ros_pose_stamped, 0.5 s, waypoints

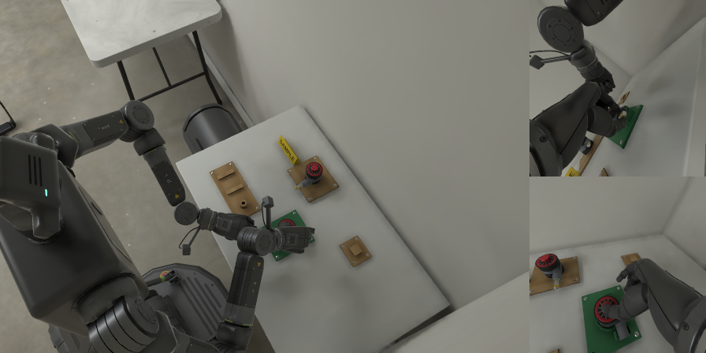R 491 -149 89, 36 37 -86, 71 -70 -1, 36, tips 22 11 124, 15 80 125, 6 44 74, -10 40 66, -21 39 59. L 373 -97 60, 52 -39 -76, -35 71 -60, 1, tips 15 -33 124, 16 -53 126, 6 -45 63, -10 -43 56, -22 -42 51. Base. Camera 150 -488 1303, 27 39 -88, 81 -59 -2
right_pose: {position: {x: 0.4912, y: -0.1488, z: 0.0885}, orientation: {x: -0.890, y: -0.369, z: -0.246, w: 0.108}}
right_gripper: {position: 0.0359}
right_thumb: {thumb_x: 0.0216, thumb_y: 0.0110, thumb_z: 0.1239}
right_index: {index_x: 0.0152, index_y: 0.0803, index_z: 0.1253}
right_middle: {middle_x: 0.0064, middle_y: 0.0436, middle_z: 0.0745}
right_ring: {ring_x: -0.0101, ring_y: 0.0400, ring_z: 0.0660}
right_little: {little_x: -0.0214, little_y: 0.0391, little_z: 0.0594}
left_pose: {position: {x: 0.3733, y: -0.0967, z: 0.0600}, orientation: {x: -0.259, y: 0.902, z: -0.275, w: 0.208}}
left_gripper: {position: 0.0008}
left_thumb: {thumb_x: 0.0152, thumb_y: -0.0332, thumb_z: 0.1240}
left_index: {index_x: 0.0165, index_y: -0.0533, index_z: 0.1261}
left_middle: {middle_x: 0.0062, middle_y: -0.0447, middle_z: 0.0628}
left_ring: {ring_x: -0.0100, ring_y: -0.0434, ring_z: 0.0558}
left_little: {little_x: -0.0219, little_y: -0.0420, little_z: 0.0510}
base: {forward: 0.0000, left: 0.0000, turn_left: 0.000}

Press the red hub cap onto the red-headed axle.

right_pose: {position: {x: 0.4905, y: -0.1496, z: 0.0772}, orientation: {x: -0.892, y: -0.369, z: -0.240, w: 0.097}}
right_gripper: {position: 0.0203}
right_thumb: {thumb_x: 0.0041, thumb_y: 0.0196, thumb_z: 0.1235}
right_index: {index_x: 0.0153, index_y: 0.0805, index_z: 0.1253}
right_middle: {middle_x: 0.0064, middle_y: 0.0436, middle_z: 0.0746}
right_ring: {ring_x: -0.0101, ring_y: 0.0400, ring_z: 0.0661}
right_little: {little_x: -0.0208, little_y: 0.0389, little_z: 0.0587}
left_pose: {position: {x: 0.3715, y: -0.1321, z: 0.0474}, orientation: {x: -0.018, y: 0.929, z: -0.192, w: 0.317}}
left_gripper: {position: 0.0000}
left_thumb: {thumb_x: 0.0175, thumb_y: -0.0479, thumb_z: 0.1197}
left_index: {index_x: 0.0188, index_y: -0.0357, index_z: 0.1190}
left_middle: {middle_x: 0.0063, middle_y: -0.0448, middle_z: 0.0628}
left_ring: {ring_x: -0.0101, ring_y: -0.0436, ring_z: 0.0556}
left_little: {little_x: -0.0215, little_y: -0.0420, little_z: 0.0509}
base: {forward: 0.0000, left: 0.0001, turn_left: 0.000}
